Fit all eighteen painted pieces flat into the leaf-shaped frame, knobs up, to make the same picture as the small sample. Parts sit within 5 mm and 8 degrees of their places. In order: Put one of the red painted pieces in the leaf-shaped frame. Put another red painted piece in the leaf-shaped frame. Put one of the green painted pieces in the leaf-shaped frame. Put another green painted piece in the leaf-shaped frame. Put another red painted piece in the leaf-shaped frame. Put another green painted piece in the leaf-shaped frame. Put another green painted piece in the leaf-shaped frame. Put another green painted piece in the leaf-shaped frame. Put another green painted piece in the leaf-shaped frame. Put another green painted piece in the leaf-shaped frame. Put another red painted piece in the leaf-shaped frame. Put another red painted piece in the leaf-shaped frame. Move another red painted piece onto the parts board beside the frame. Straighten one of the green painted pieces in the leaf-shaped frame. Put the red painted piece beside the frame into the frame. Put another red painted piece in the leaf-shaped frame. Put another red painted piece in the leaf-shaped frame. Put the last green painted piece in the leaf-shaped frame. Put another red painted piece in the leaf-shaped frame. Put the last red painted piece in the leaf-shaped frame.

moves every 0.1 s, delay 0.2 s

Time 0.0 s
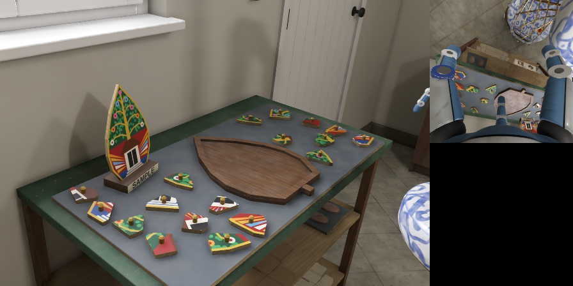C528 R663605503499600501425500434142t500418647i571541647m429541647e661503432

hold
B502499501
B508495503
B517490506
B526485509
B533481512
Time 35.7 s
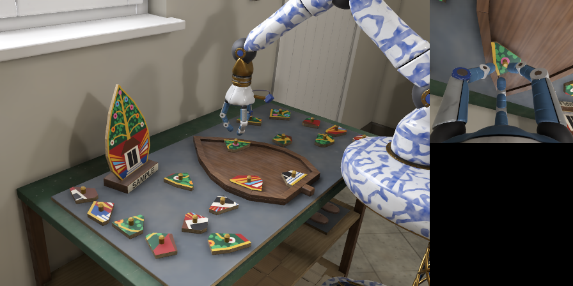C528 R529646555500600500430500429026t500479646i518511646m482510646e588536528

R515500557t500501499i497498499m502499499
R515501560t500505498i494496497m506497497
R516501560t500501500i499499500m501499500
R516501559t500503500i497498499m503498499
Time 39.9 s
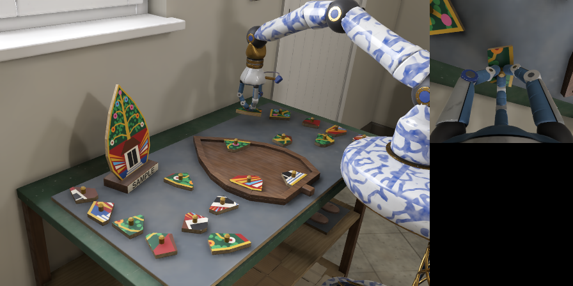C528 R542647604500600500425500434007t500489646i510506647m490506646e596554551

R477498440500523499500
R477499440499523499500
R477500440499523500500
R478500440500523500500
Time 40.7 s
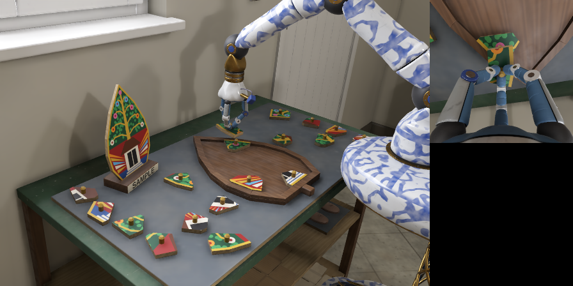C528 R522644554500600501400500495007t500489646i510506647m490506646e583539523

R485509461499515500500
R491515475499509500500
R496515489500505500500
R499511496
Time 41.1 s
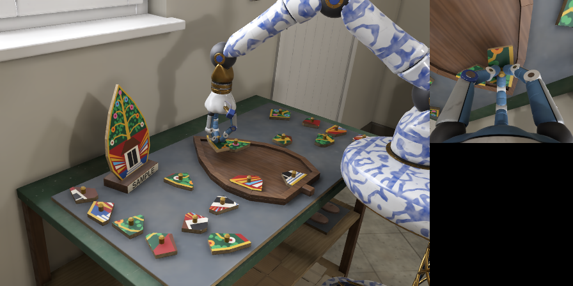C528 R513646532500600500403500524007t500489646i510506647m490506646e576539511

R500505500
hold
hold
hold
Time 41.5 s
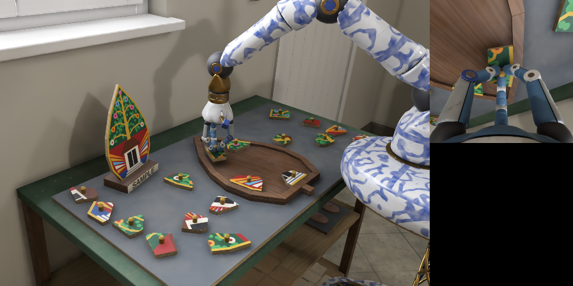C528 R511651529500600501404500528007t500489646i510506647m490506646e574542509

R500501500
R500502500
R500504500
R500507500
R500508500
R500508500
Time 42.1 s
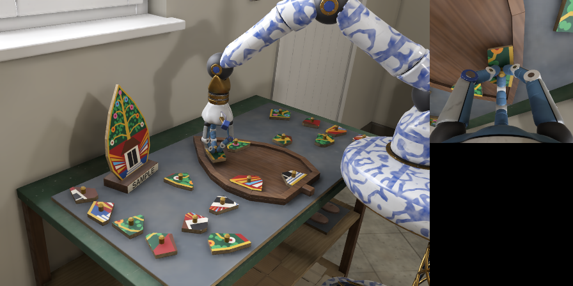C528 R511652529500600500404500528007t500489646i510506647m490506646e574542509

R499505500
R499503500
hold
hold
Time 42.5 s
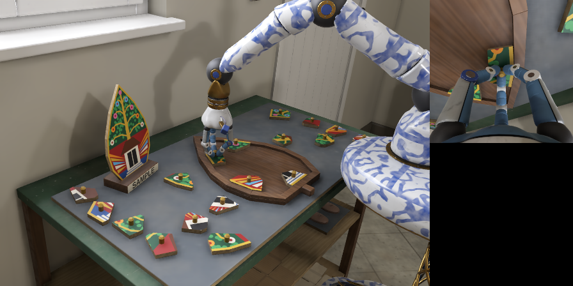C528 R511655529500600500404500528007t500489646i510506647m490506646e572544510

Rt500507497i491494495m507496496
Rt500502499i497498499m503498499
R500500500t500499500i501500500m499500500
Rt500499500i501501500m499501500
